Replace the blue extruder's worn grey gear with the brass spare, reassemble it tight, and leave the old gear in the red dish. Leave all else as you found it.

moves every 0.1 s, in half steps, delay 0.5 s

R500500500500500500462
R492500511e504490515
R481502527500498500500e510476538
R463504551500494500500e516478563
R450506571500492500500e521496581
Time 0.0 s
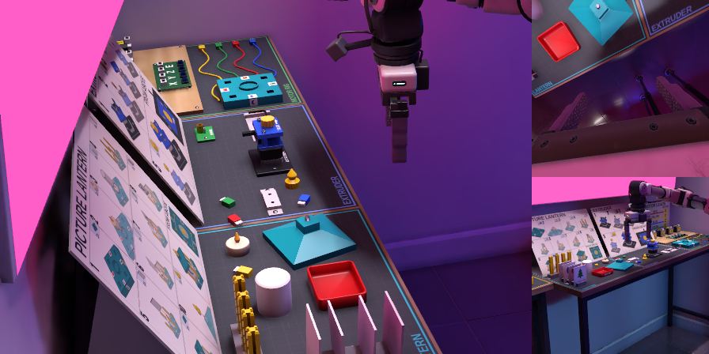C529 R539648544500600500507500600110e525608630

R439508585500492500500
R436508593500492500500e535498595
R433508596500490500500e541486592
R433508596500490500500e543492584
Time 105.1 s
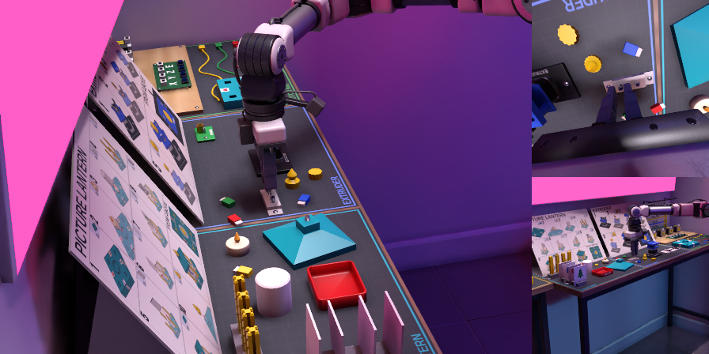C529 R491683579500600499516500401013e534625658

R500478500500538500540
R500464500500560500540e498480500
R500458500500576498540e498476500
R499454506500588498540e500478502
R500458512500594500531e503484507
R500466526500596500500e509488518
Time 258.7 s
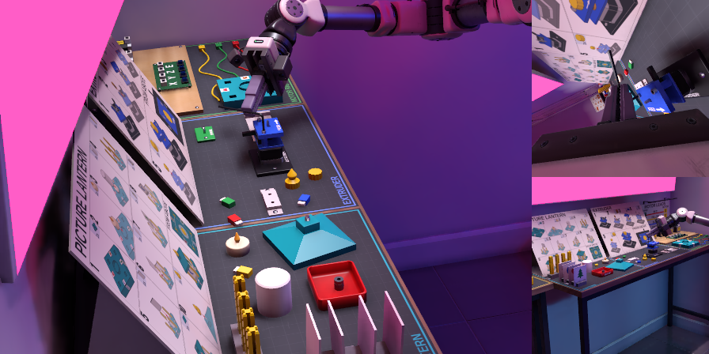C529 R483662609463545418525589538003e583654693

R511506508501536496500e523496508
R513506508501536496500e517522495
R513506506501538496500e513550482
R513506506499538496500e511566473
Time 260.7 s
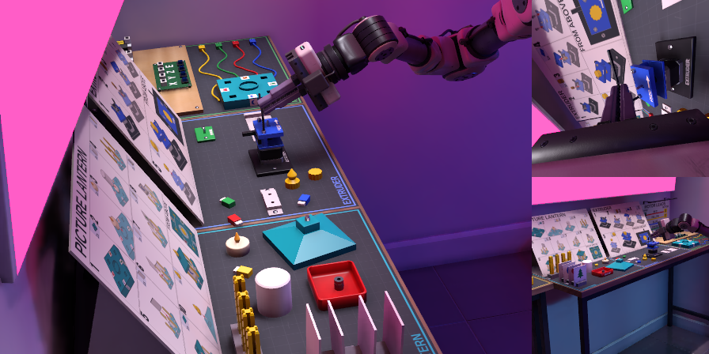C529 R489662613411544489545589499003e593673684

hold
hold
R500496500
R500488500
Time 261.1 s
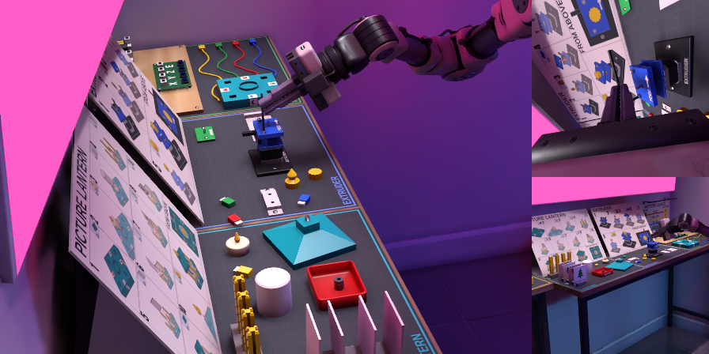C529 R489662613412545485546589500003e592673684

R500482500
R500478500500496500500
R502480498501484494500
R503482496502470486500e495434540
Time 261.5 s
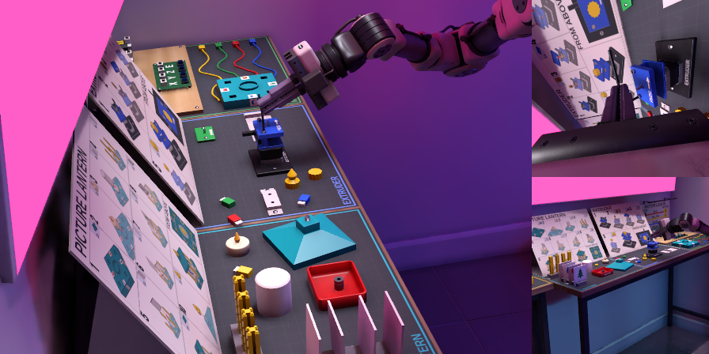C529 R488662613413545483546589501003e593671686

R506486503506454477500
R510492514511440471500
R511500530515432468500
R511506542517428468500e487412528
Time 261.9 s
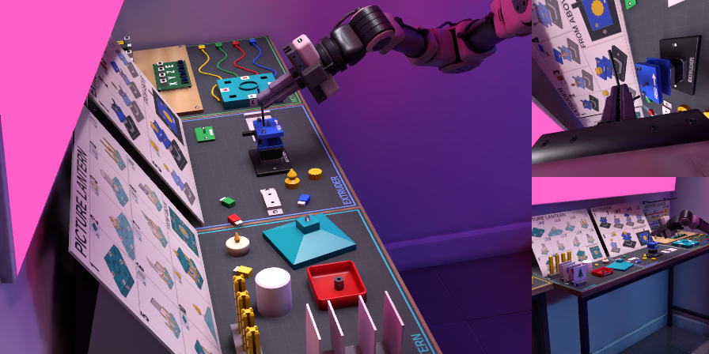C529 R489659613413547482547588503003e591669686

R512508549521424471500
R514510549525422474500
R516510549530422479500
R515512553532424481500
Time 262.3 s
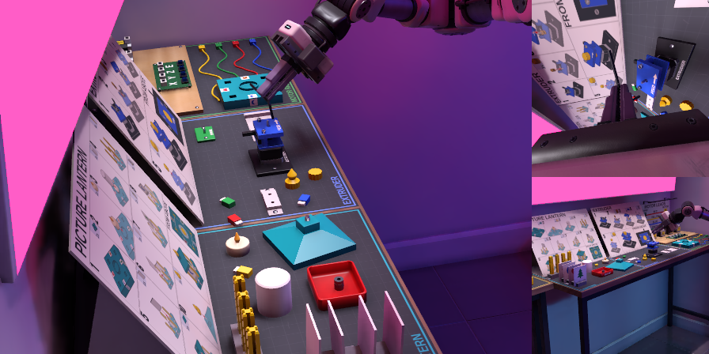C529 R490657614432561459556579525003e591652696

R513512557535424486500e434438481
R510512561536424490500
R508512562539424496500
R508512564538424500500
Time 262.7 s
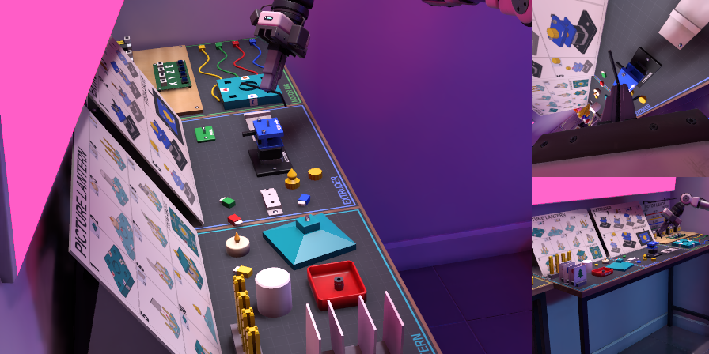C529 R492658624472578445547561564003e586638699

R503510565540424505500
R499510567539424509500e487424492
R496512562536424514500e500424498
R497516556534424518500e512448504
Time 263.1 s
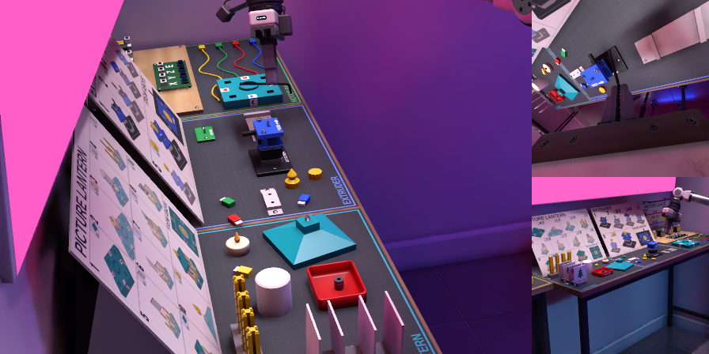C529 R495660635506591459510540591003e573627696

R495528542531422521500
R491538527528422525500
R489544514524422528500e535510520
R489550506519424532500e546532526
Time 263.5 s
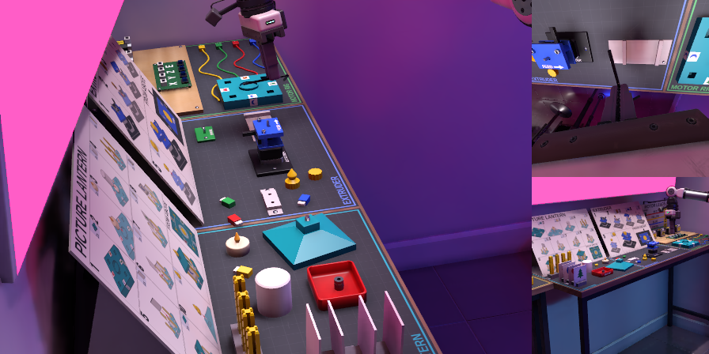C529 R495663648516598491460515590003e566617692

R488552502514424535500
R488552498510424534500
R488544496507432532500
R491536494504442527500
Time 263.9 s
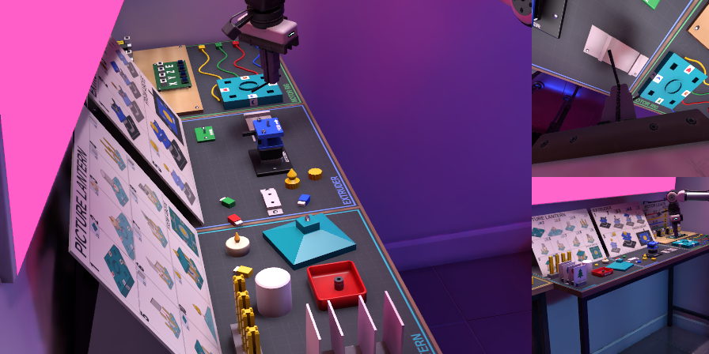C529 R494669656499599516419490557003e570611694

R495528495501460520500
R498522498500474514500
R500520498
R500520500
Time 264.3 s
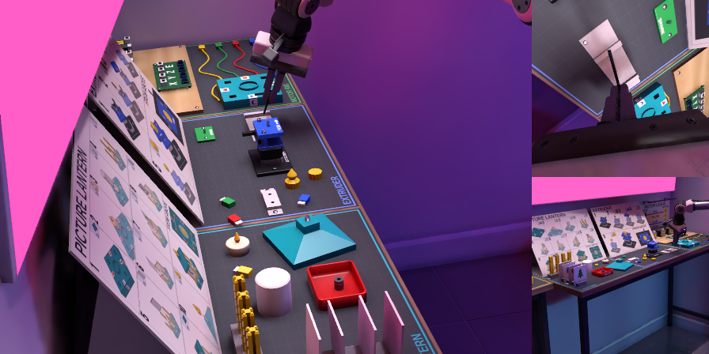C529 R492679656467593517406465507003e581618700

R500518500
R498512500
R500508500
hold
